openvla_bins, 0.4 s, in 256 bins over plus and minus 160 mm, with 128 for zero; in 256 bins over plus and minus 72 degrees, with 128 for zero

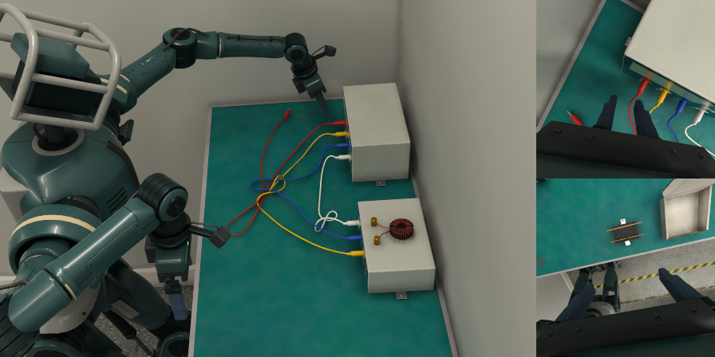R -147 185 1305, 8 75 66, 1 66 -75, 110. L 151 -210 2115, 38 63 67, 26 63 -73, 30. Base. Camera 1344, -8 -75 -66

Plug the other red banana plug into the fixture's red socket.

128 128 128 128 128 128 255 80 113 163 121 83 93 70 128 128 128
